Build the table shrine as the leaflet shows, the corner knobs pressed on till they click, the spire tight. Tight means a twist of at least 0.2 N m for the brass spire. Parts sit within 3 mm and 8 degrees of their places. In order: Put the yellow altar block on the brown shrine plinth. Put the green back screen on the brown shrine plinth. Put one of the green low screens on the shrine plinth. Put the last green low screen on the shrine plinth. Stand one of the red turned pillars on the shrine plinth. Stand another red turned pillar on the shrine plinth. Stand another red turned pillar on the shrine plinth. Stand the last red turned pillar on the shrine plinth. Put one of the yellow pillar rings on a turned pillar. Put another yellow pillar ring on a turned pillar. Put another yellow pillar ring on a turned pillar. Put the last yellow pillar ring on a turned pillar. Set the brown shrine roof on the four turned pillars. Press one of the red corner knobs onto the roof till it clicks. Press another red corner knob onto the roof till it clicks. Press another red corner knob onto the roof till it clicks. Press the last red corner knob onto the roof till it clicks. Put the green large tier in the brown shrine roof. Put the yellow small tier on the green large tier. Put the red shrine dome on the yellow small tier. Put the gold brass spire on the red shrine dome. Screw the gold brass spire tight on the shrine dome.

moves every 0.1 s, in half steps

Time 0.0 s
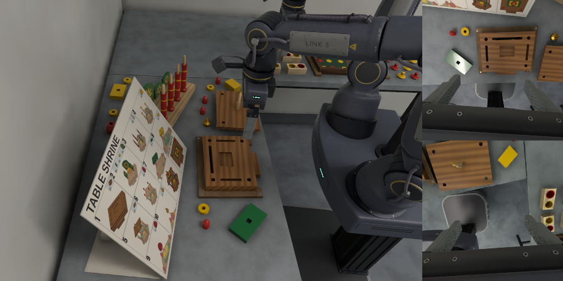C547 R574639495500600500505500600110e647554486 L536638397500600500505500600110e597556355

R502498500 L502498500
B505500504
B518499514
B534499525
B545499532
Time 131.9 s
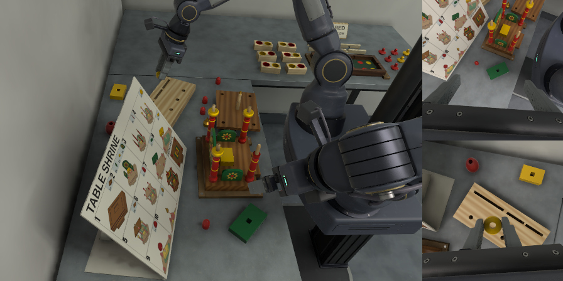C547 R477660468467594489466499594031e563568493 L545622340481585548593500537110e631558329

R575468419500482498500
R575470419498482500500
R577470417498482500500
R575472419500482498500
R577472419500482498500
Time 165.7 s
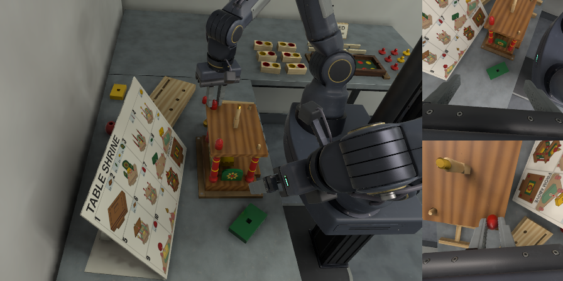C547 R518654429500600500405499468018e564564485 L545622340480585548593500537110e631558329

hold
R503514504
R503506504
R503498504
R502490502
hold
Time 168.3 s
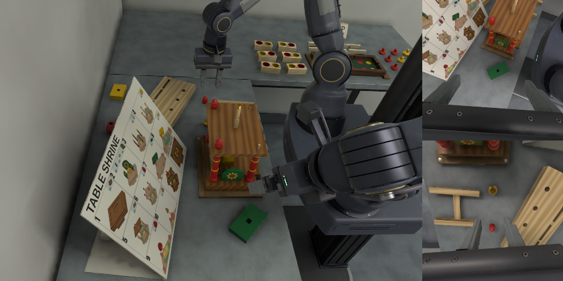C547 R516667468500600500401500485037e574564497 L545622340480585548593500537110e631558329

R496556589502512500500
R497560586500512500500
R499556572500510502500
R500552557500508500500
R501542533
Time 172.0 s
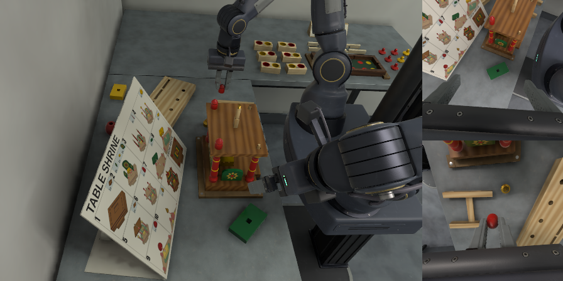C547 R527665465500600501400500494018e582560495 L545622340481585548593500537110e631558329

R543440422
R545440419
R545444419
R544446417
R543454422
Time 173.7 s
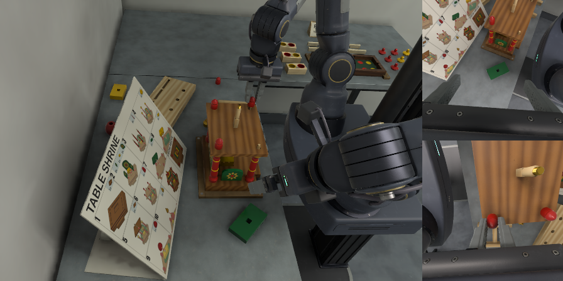C547 R545649431500600500400500494018e586556488 L545622340480585548593500537110e631558329

hold
hold
hold
R500502500
R500504500
R500506500
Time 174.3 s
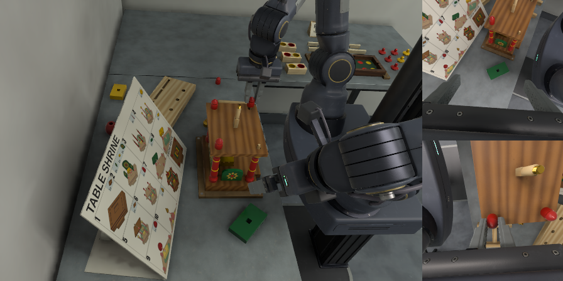C547 R544650431500600500400500494018e586556488 L545622340480585548593500537110e631558329

R502508502
R502510502
R502512502
R502518502
R502524500
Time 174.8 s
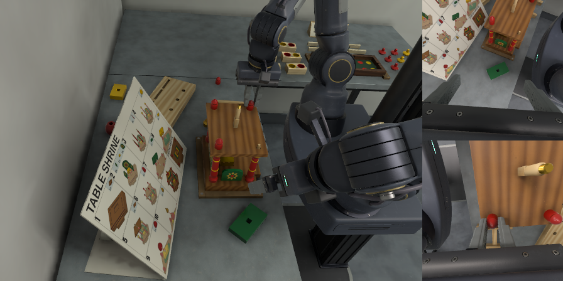C547 R545653431500600500400500493018e584557488 L545622340480585548593500537110e631558329

R502524502
R503526504
hold
hold
R501514504
R501506504
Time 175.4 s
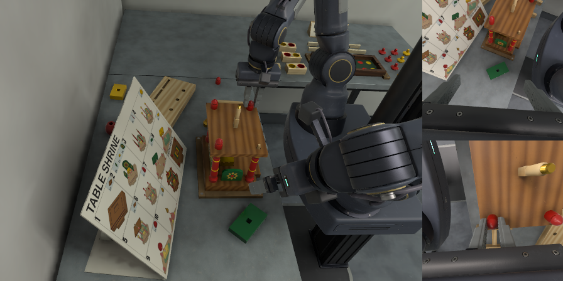C547 R545654431500600500400500493018e583557488 L545622340480585548593500537110e631558329

R502498502
R502492502
R502490502
hold
hold
hold
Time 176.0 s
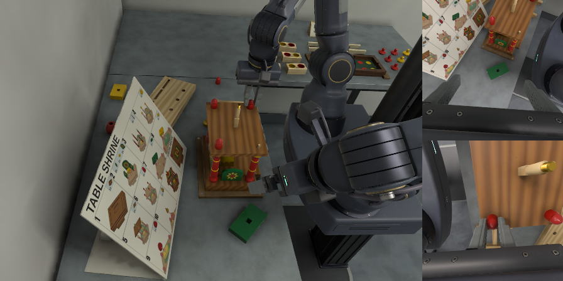C547 R545653432500600500400500494018e584557488 L545622340480585548593500537110e631558329

R500504500
R500508500500500500515
hold
hold
hold
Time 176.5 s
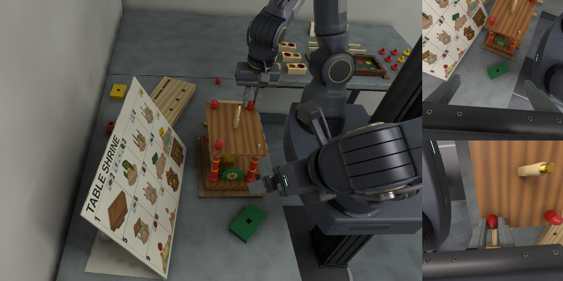C547 R544654431500600500400500493024e583557488 L545622340480585548593500537110e631558329

hold
R502500502
R502498502500500500504
R502484502
R501472506
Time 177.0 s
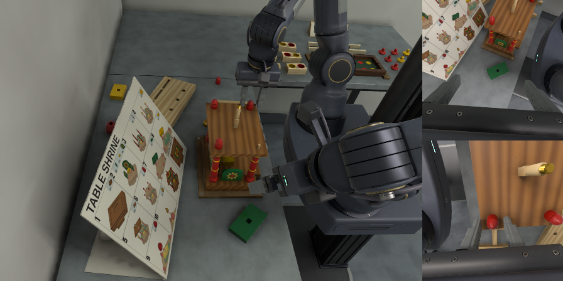C547 R544653432500600500400500494037e584557488 L545622340480585548593500537110e631558329

R498476521500502502500
R494490542
R489506568500504500500
R486516589500506500500
R483524604500508500500
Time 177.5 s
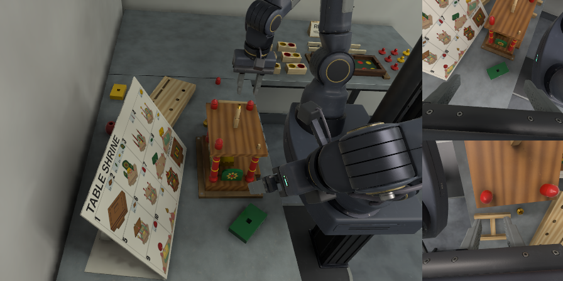C547 R542651445500600500400500497037e594556490 L545622340480585549593500537110e631558329

R483530606500508500500
R482534608500510500500
R481534606500510500500
R481536606502510502500
R482538608502510502500
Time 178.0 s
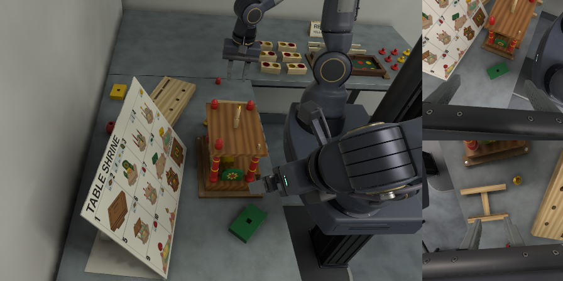C547 R537660473500600500400500505037e597556492 L545622340480585548593500537110e631558329

R483538604500510500500
R481540604500510500500
R481542604502510502500e467520529
R482542602502510502500
R482546602500510500500
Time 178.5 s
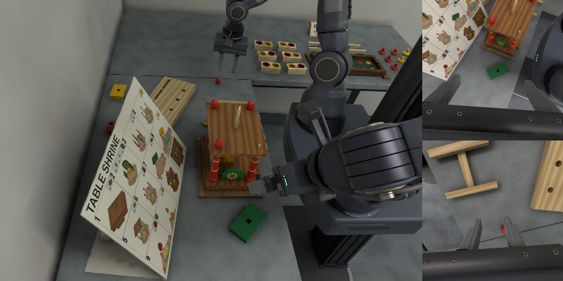C547 R532670498500600500401500513037e589560499 L545622340480585548593500537110e631558329

R483548595500508500500
R486546581500506502500
R489542564502504502500
R494534538
R497530517
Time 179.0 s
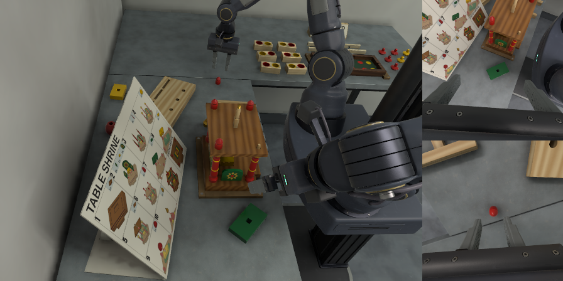C547 R528682519500600500402500519037e580568507 L545622340480585548593500537110e631558329

R501516504
R502504500500502500500
hold
hold
hold
R502498498
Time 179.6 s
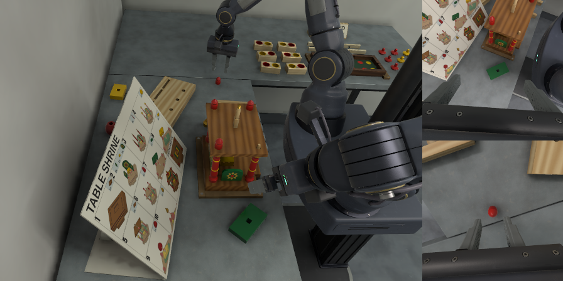C547 R528686520500600500402500520037e579569508 L545622340480585548593500537110e631558329

R501498496
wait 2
R502498500
hold
R502500500
R502512502
R502524502
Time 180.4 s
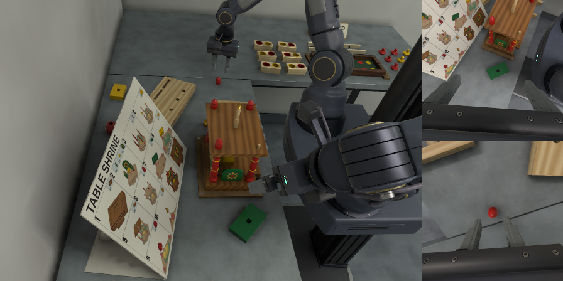C547 R527686520500600500402500520037e578569508 L545622340480585548593500537110e631558329

R502538502500498500500
R502544502
R502540502
R502528500
R502514500
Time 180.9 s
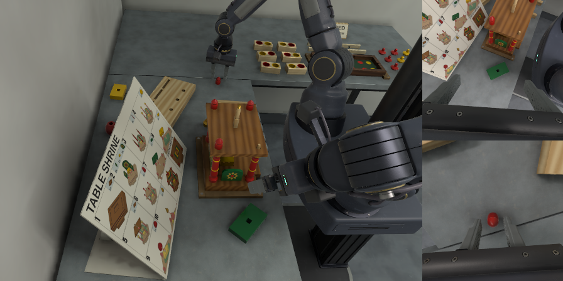C547 R528696520500600500402500519037e573574511 L545622340480585548593500537110e631558329

hold
hold
R502498500500500500463
hold
hold
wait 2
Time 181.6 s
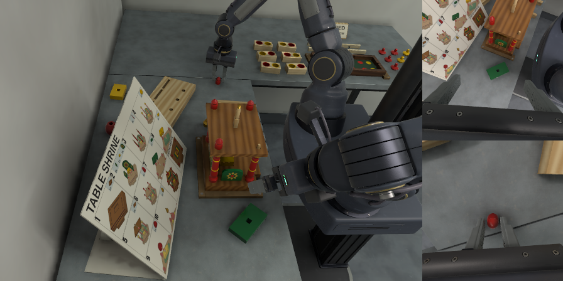C547 R528697520500600500402500519019e573575512 L545622340480585548593500537110e631558329

hold
hold
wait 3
R502478498
R503456495
R504432481
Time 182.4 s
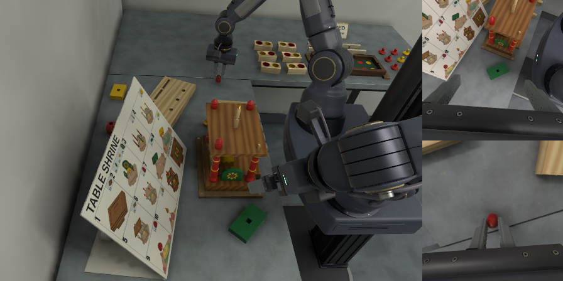C547 R528694520500600500402500519018e575572510 L545622340480585548593500537110e631558329

R507420464
R511412443
R514414428
R516422417
R516430411
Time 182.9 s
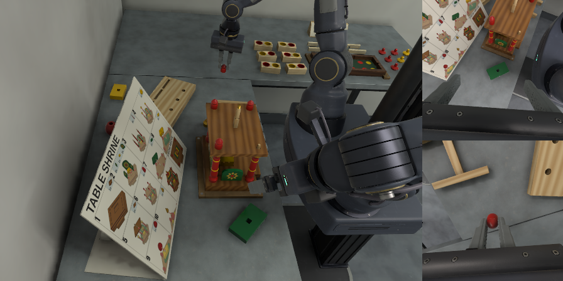C547 R530671505500600501402500519018e588560499 L545622340480585548593500537110e631558329

R515434405
R515440405
R516442401
R518446400
R518448398
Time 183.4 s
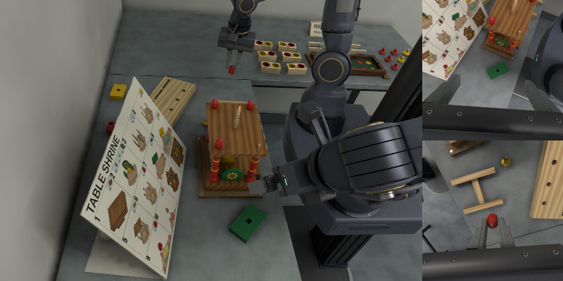C547 R534655479500600501402500519018e600555492 L545622340480585548593500537110e631558329

R518452398
R515456397
R515458395
R517462392
R518464390
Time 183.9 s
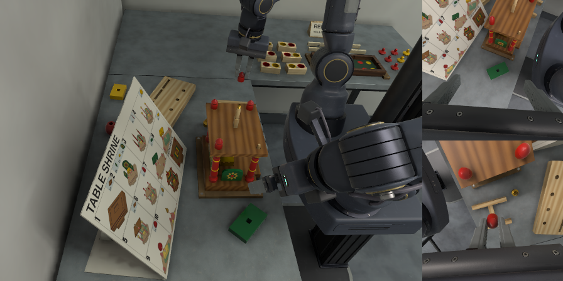C547 R538645454500600501402500519018e599555491 L545622340480585548593500537110e631558329

R516466390
R516470390
R518476390e429510482
R518480390
R518486390
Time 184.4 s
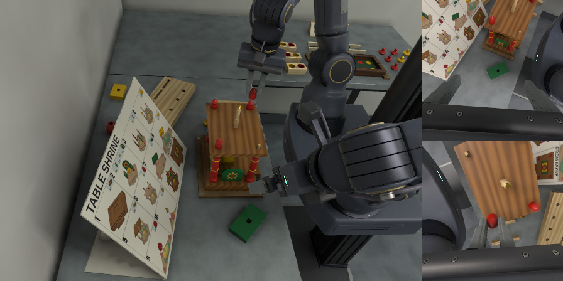C547 R543637424500600501402500519018e582557486 L545622340480585548593500537110e631558329

R518494388
R518510392
R517526405
R512542430
R509554453498500502500
